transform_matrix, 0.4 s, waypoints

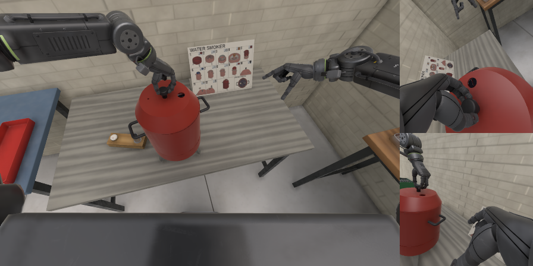R 544 -258 422, -17 55 -82, 80 57 21, 59, tips 13 -9 104, 13 88 104, 5 36 62, -8 34 55, -18 32 50. L 520 122 428, -13 20 -97, -55 80 24, 24, tips 13 -21 104, 20 -57 105, 5 -58 104, -9 -36 47, -18 -35 43. Base. Head 0 59. Camera 121 -1 816, 51 0 -86, 0 -100 0
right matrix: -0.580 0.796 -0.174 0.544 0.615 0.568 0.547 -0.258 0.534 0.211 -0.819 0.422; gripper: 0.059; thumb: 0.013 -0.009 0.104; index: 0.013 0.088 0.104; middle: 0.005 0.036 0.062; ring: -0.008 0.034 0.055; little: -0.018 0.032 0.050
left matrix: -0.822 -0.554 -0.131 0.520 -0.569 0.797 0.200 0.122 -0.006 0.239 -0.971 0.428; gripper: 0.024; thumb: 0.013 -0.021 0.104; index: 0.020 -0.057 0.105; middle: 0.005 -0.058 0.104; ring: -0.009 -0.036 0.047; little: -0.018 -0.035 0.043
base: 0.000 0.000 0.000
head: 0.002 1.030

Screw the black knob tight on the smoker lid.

right matrix: -0.580 0.796 -0.174 0.544 0.615 0.568 0.548 -0.258 0.535 0.210 -0.818 0.422; index: 0.012 0.088 0.105; little: -0.017 0.032 0.050
left matrix: -0.836 -0.535 -0.127 0.520 -0.549 0.810 0.204 0.122 -0.006 0.240 -0.971 0.428; gripper: 0.009; thumb: 0.016 -0.051 0.092; index: 0.018 -0.043 0.100; middle: 0.005 -0.045 0.100; ring: -0.009 -0.036 0.046; little: -0.018 -0.035 0.042
head: -0.001 1.031
